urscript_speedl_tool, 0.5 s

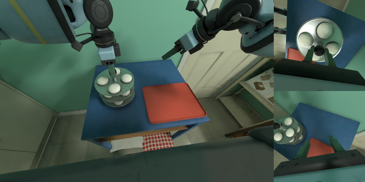R 145 216 373, -43 80 43, 70 -1 72, 66. L -106 267 312, 0 100 -1, -23 1 97, 33. Base. Camera 1250, 0 79 61, 100 0 0

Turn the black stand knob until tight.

speedl(in_tool([0.000, 0.000, 0.000, 0.00, 0.00, 0.00]), a=5) # right
rq_move(103) # right
speedl(in_tool([0.001, 0.000, 0.000, 0.00, 0.01, 1.47]), a=5) # left
rq_move(255) # left
set_base([0.000, 0.000, 0.000])
